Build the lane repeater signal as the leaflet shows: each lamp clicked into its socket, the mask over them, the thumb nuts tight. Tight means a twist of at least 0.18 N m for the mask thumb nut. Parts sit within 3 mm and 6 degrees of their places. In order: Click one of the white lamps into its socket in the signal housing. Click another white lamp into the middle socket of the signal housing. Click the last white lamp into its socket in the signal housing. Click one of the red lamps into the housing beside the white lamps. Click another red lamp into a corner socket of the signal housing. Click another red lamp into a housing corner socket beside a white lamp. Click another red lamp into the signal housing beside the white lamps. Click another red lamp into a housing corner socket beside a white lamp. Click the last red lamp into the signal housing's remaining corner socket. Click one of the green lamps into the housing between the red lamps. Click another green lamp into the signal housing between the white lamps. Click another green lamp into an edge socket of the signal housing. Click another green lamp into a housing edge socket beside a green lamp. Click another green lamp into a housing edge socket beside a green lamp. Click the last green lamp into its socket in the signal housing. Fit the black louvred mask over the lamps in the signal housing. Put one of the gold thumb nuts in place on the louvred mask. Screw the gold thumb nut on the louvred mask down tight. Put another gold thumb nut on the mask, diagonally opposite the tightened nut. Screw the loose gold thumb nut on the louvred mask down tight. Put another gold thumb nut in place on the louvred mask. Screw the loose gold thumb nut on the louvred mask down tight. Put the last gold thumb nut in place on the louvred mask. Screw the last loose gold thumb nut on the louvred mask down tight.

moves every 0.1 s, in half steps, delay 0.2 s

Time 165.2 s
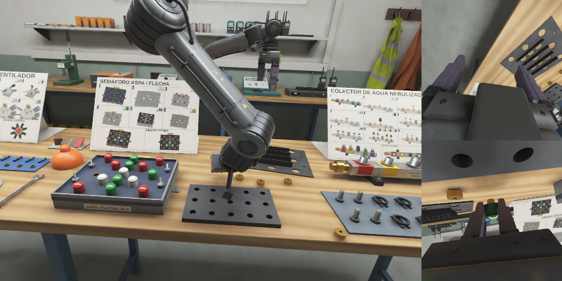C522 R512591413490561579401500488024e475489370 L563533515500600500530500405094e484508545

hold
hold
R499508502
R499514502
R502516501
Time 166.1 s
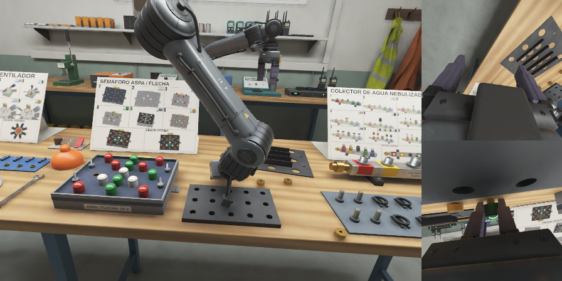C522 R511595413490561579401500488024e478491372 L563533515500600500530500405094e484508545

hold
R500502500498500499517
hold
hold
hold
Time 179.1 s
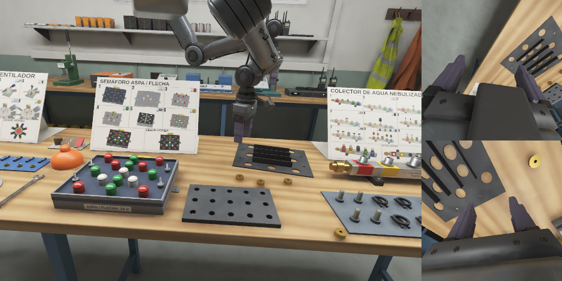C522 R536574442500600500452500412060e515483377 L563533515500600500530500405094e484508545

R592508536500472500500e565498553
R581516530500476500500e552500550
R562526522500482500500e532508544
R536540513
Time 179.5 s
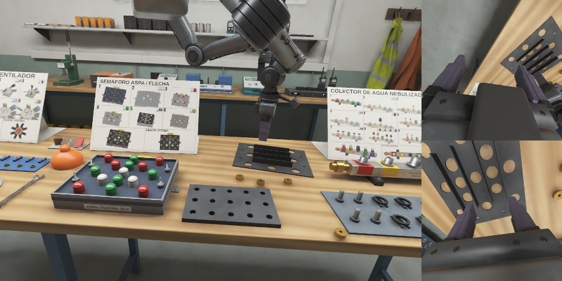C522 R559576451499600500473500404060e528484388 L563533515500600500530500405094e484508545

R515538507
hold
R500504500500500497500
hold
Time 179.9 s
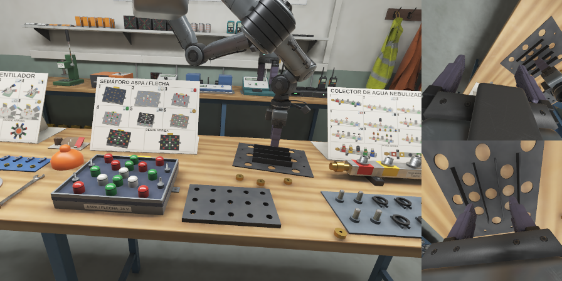C522 R564582453499600500477500403060e530487393 L563533515500600500530500405094e484508545

hold
hold
R497512500
R496528502
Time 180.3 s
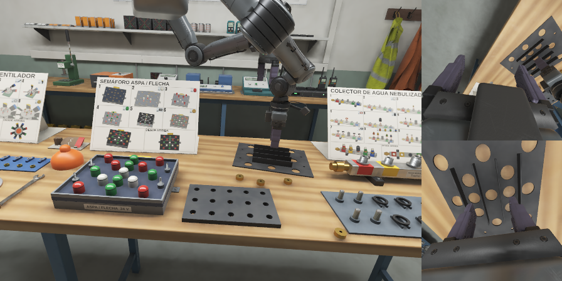C522 R564582453500600500477500403060e530487393 L563533515500600500530500405094e484508545

R496538502
R500540500
R501534498
R499526502
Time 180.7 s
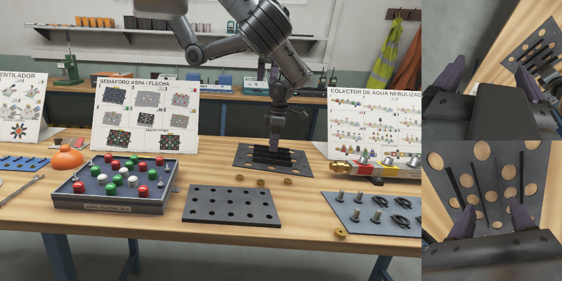C522 R563589453500600499477500403060e529489395 L563533515500600500530500405094e484508545

R500514500
hold
hold
R500498500500500500460
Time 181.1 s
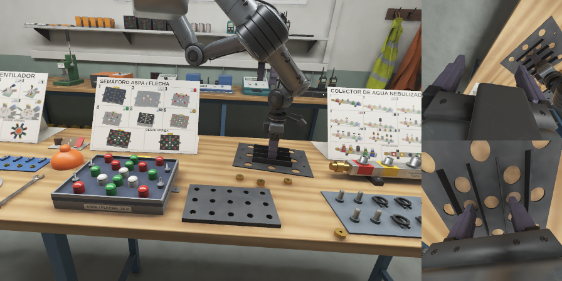C522 R563594453500600500477500403060e528491396 L563533515500600500530500405094e484508545

R500500500500500500460
R500500500500500500460
hold
hold
R500500500500500500460
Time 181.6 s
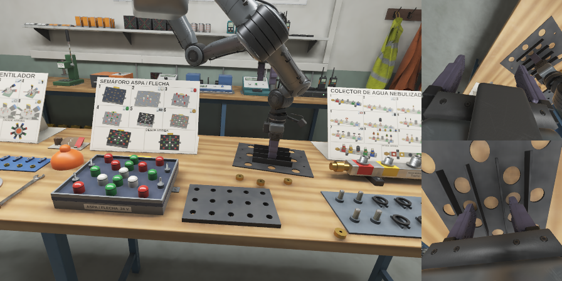C522 R563593453500600500477500403050e528490396 L563533515500600500530500405094e484508545

R500500500500500500490
R500500500500500500490
R500500500500500500490
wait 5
R502474501
R502446501
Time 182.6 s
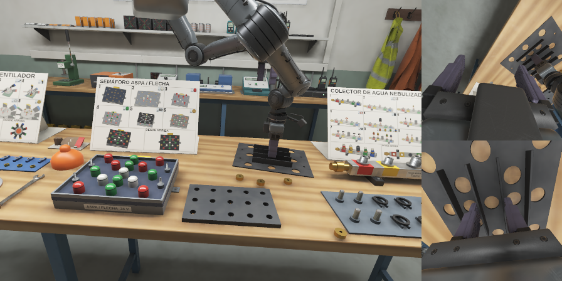C522 R563593453500600500477500403045e528490396 L563533515500600500530500405094e484508545

R503420500
R497404497
R478410482e507456459
R454430465502498501500e491454447
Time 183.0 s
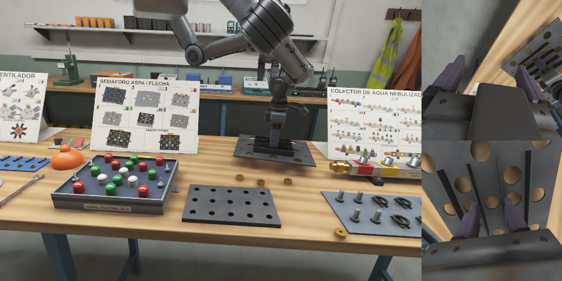C522 R563577453500600500477500403045e530485392 L563533515500600500530500405094e484508545

R429460451500496503500e470460435
R417484443499496502500e459462433
R414496441500496500500
R414498438500496500500
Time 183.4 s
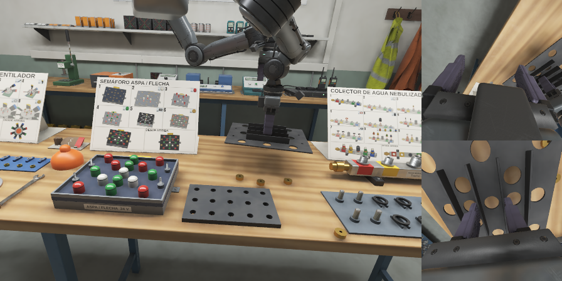C522 R549568443500600500479500402045e524476378 L563533515500600500530500405094e484508545

R413500440502496501500
R411500441502496501500
R410498446500496500500
R407498450
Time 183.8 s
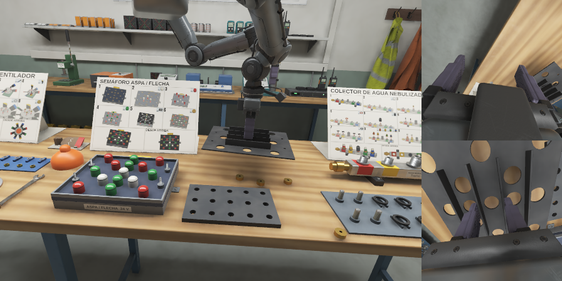C522 R529568430500600500482500402045e514464365 L563533515500600500530500405094e484508545

R404498456499496502500
R402498459
R402500462502496501500
R399500462502494501500
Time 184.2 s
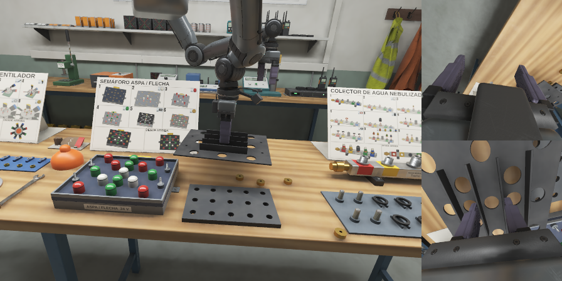C522 R508568420500600499485499401045e507451358 L563533515500600500530500405094e484508545

R401498464
R400498465500496500500
R401498464
R402498465501496498500
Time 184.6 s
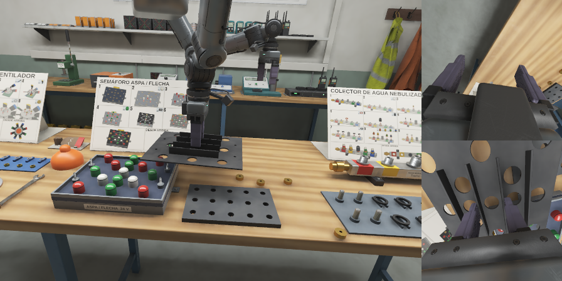C522 R486568412499600500488500401045e503444356 L563533515500600500530500405094e484508545

R401498466501496498500
R400498465500496500500
R401498466500496500500
R402502465498496499500
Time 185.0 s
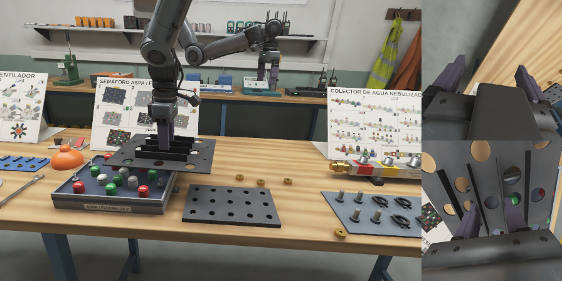C522 R464567404500600501491501400045e498448355 L563533515500600500530500405094e484508545

R408508467498496499500
R419516473
R445528482499498502500
R469534490
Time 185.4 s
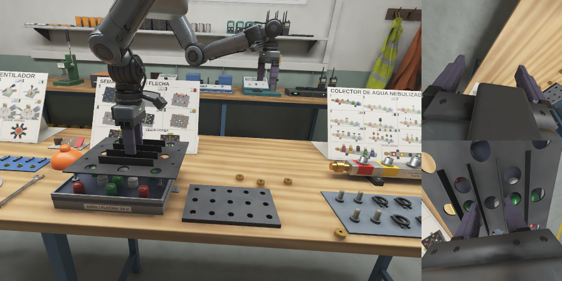C522 R444569397501600500494500400045e489457355 L563533515500600500530500405094e484508545

R488524496
hold
hold
hold
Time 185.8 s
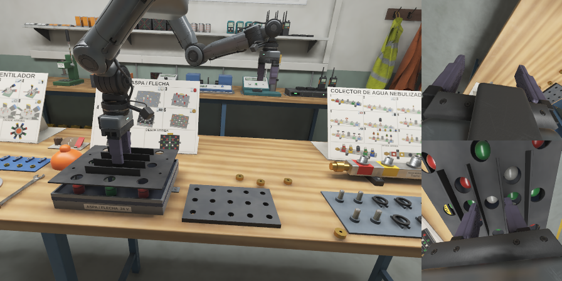C522 R439575396500600500495500400045e486461356 L563533515500600500530500405094e484508545

R500504500
R501510498
R501514498
R500512500
R499508502
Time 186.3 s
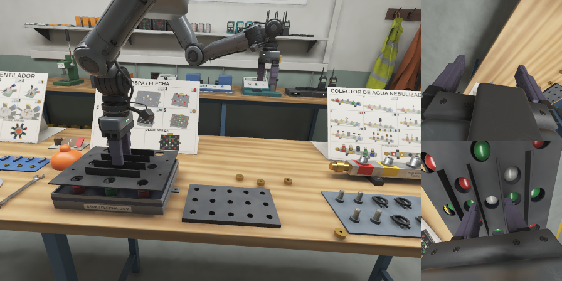C522 R439576396500600500495500400045e486462356 L563533515500600500530500405094e484508545

R500502500
hold
hold
R500508500
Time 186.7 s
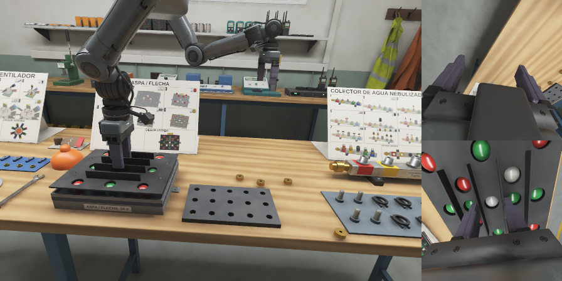C522 R439578396500600500495500400045e485463356 L563533515500600500530500405094e484508545

R500518500e499516507
R500518500501500498500e503516505
R500512500e500510503
R498504499
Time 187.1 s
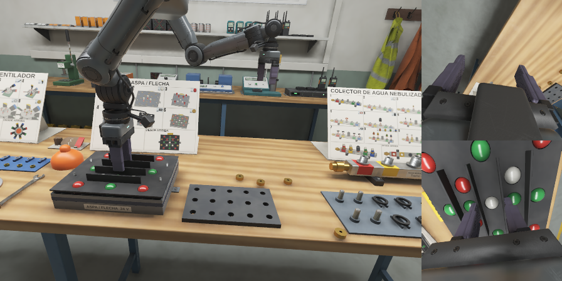C522 R439581396500600500495500400045e485465357 L563533515500600500530500405094e484508545

hold
hold
hold
R500500500500500500514
R500500500500500500508
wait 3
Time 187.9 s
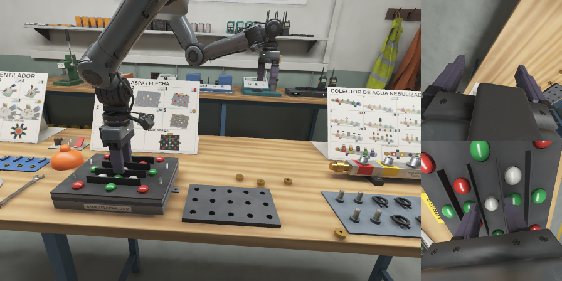C522 R439582396500600500495500400050e485466357 L563533515500600500530500405094e484508545

hold
R503496500
R509478502
R520462504500498500500
R539466506500490500500
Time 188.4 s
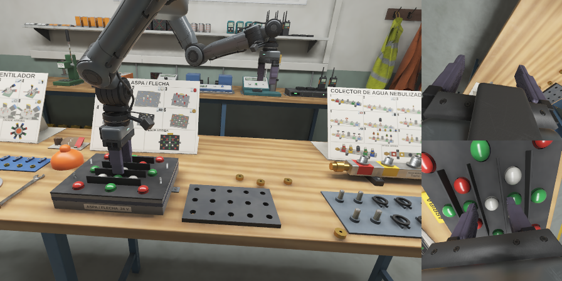C522 R440580396500600500495500400053e486464357 L563533515500600500530500405094e484508545

R555478511500478500488
R571486514501470498500
R581492514500466500500
R590498516500464500500
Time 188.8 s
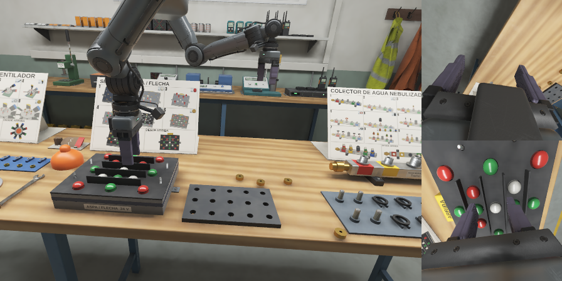C522 R449574398500600500506500400053e493456355 L563533515500600500530500405094e484508545

R596500518502464501500
R597500519502464501500
R599500518500464500500
R596500518500464500500
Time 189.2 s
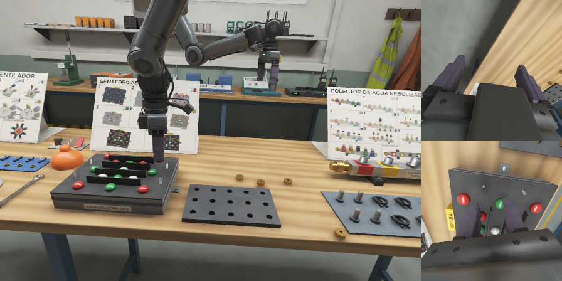C522 R470574401500600500533500406041e500447355 L563533515500600500530500405094e484508545

R597500517500464500500
R597498517500464500500
R597500517499464502500
R597500517499464502500
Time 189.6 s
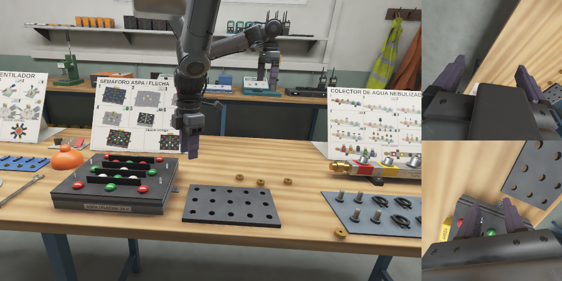C522 R491574405501600500558500419041e504443356 L563533515500600500530500405094e484508545

R593500519502464501500
R586504515500462500500
R576510515500464500500
R565520512500474500500
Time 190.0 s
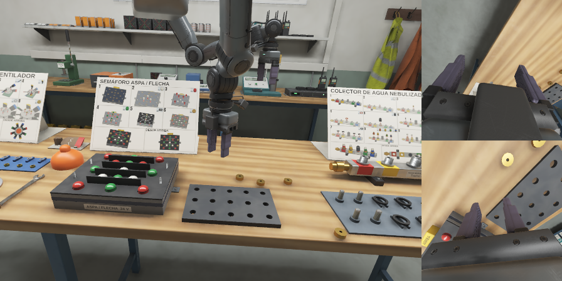C522 R515574409500600500581500441041e506447357 L563533515500600500530500405094e484508545

R554530510500484500500
R531542507
R512548504
R502532501
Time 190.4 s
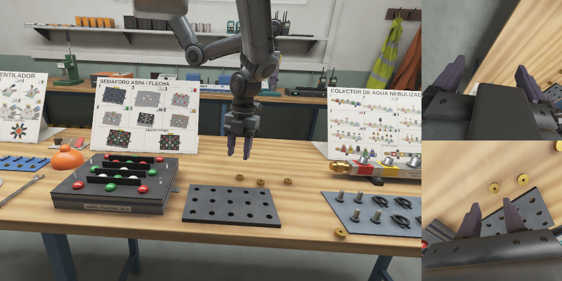C522 R526579411500600500588500453041e509457360 L563533515500600500530500405094e484508545

hold
hold
hold
R498510499
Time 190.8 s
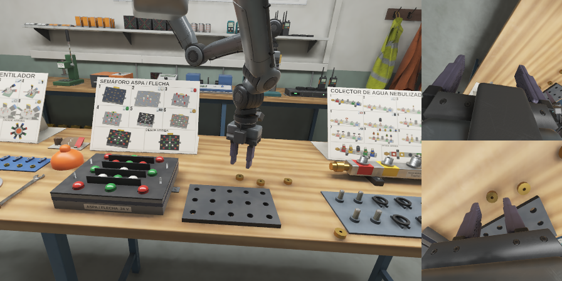C522 R527584412500600500588500453041e509460361 L563533515500600500530500405094e484508545

R500522497499498502500
R500540500
R502552501
R499546502
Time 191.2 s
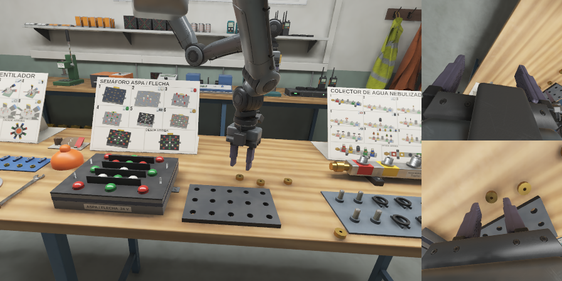C522 R527588411500600500589500454041e509464363 L563533515500600500530500405094e484508545

R498532499
R501516498
hold
hold
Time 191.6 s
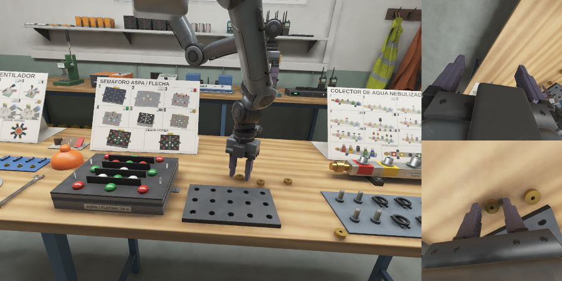C522 R527597411499600500589500454041e509469365 L563533515500600500530500405094e484508545

R500498500500500500460
hold
hold
hold
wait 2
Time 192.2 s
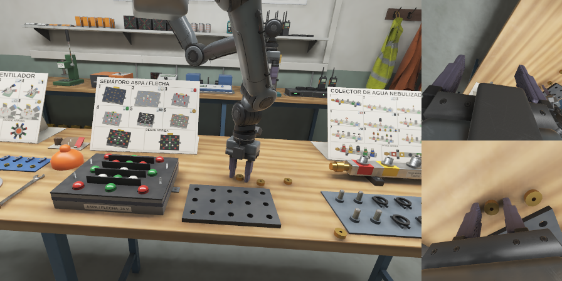C522 R527597411500600500589500454028e509469365 L563533515500600500530500405094e484508545

hold
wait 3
R500476500
R500450500
R501426498
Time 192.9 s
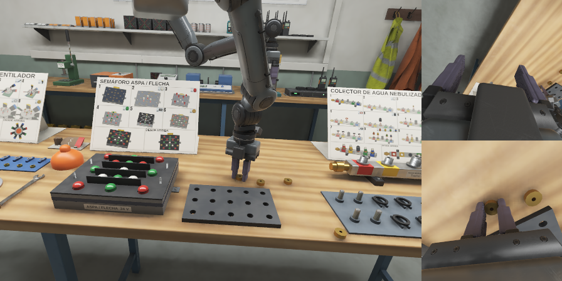C522 R526595412500600500589500454024e509468364 L563533515500600500530500405094e484508545

R493412499
R463424495500502500500
R432446492
R408470490
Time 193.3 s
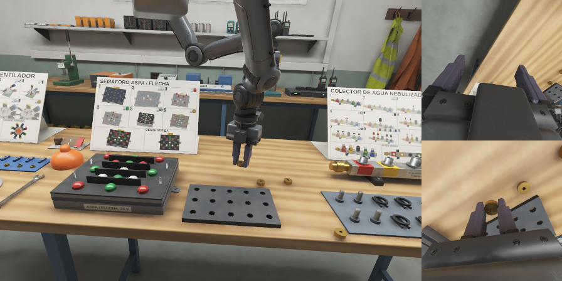C522 R523578411500600500588500453024e508454359 L563533515500600500530500405094e484508545

R401486489
R399496488500502500500
R399500488
R399500488
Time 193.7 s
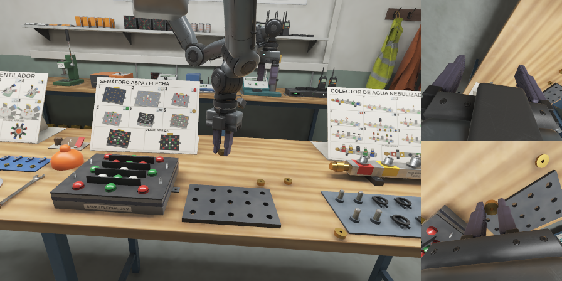C522 R502573409500600499588500452024e505446357 L563533515500600500530500405094e484508545

R399500488500502500500
R404502489
R411506490501502498500
R432514492
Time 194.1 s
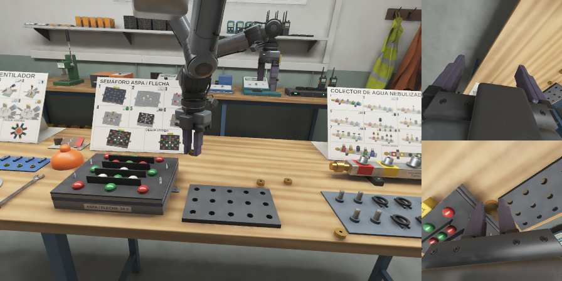C522 R483574406500600499587500451024e501447356 L563533515500600500530500405094e484508545

R455518495
R478512498
hold
hold
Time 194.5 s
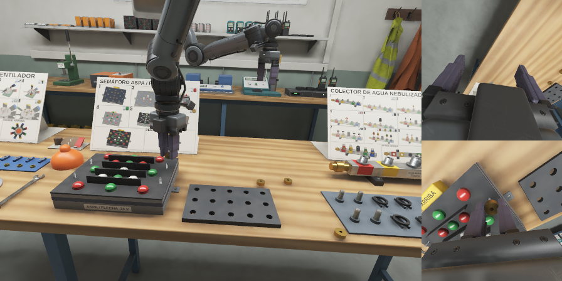C522 R469577405500600500587500451024e498453356 L563533515500600500530500405094e484508545

hold
hold
hold
R500510500
R502520501
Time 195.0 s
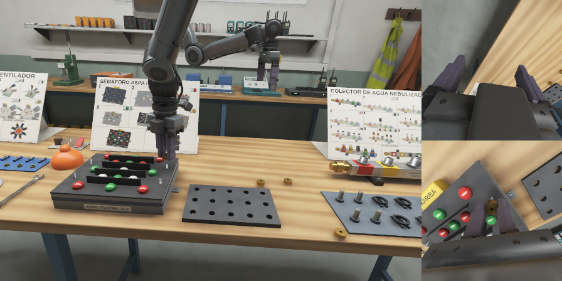C522 R469577405500600500587500451024e498453356 L563533515500600500530500405094e484508545

R500520503
R500516500
R498510499
R500504500
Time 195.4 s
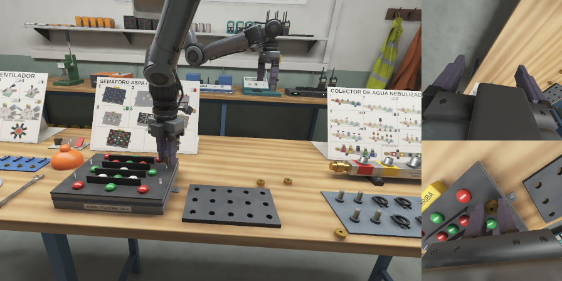C522 R469581405500600500587500451024e497456356 L563533515500600500530500405094e484508545

hold
hold
R500506500
R500510500
R500510500
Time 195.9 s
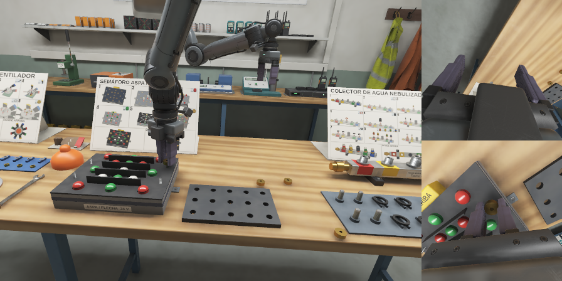C522 R469581405500600500587500451024e497457356 L563533515500600500530500405094e484508545

R500508500500508500500
R500504500502546501500
R500504500500584500500
R500504500500602500500
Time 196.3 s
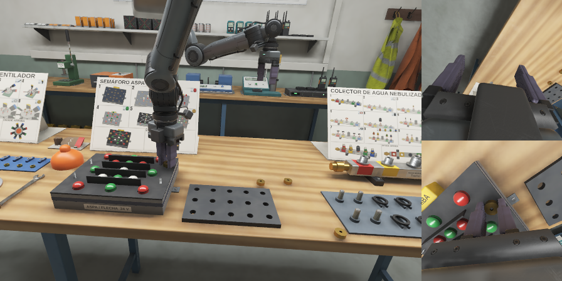C522 R469583405500600500583500445024e496457356 L563533515500600500530500405094e484508545

R502504501500606500500
R502504501500606500500
R501504498500606500500
R501504498500608500500
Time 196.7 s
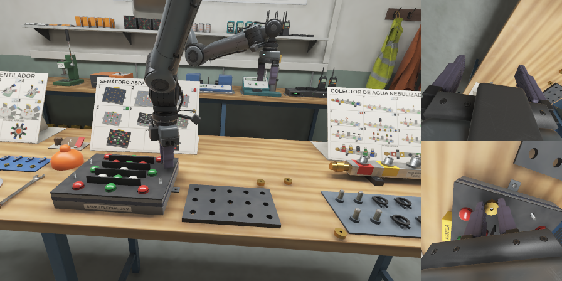C522 R469583405500600500522500403024e496457356 L563533515500600500530500405094e484508545

R501504498500608500500e503504503
R501504498500606500500
R501504498500606500500
R501504498500606500500
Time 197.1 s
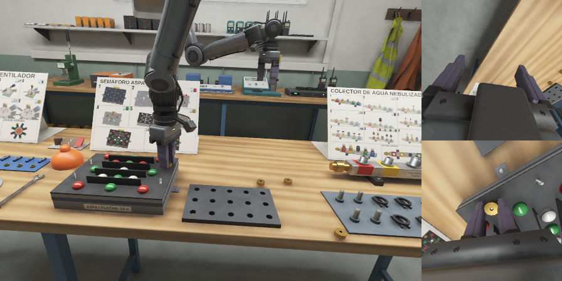C522 R469583405500600500445500417024e496457356 L563533515500600500530500405094e484508545

R501504498499606502500
R501504498499606502500
R501504498500606500500
R500504497500606500500
